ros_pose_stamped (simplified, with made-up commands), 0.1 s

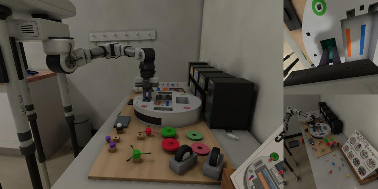R 629 70 76, 0 0 -100, 100 -2 0, 12. Base. Camera 720 -696 339, -15 95 -29, 99 15 -2
pose: {position: {x: 0.6291, y: 0.0698, z: 0.0761}, orientation: {x: -0.715, y: -0.699, z: 0.000, w: 0.001}}
gripper: {position: 0.0117}
base: {forward: 0.0000, left: 0.0000, turn_left: 0.000}

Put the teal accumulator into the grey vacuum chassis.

pose: {position: {x: 0.6291, y: 0.0698, z: 0.0739}, orientation: {x: -0.714, y: -0.700, z: 0.001, w: 0.002}}
gripper: {position: 0.0090}
base: {forward: -0.0001, left: 0.0000, turn_left: 0.000}
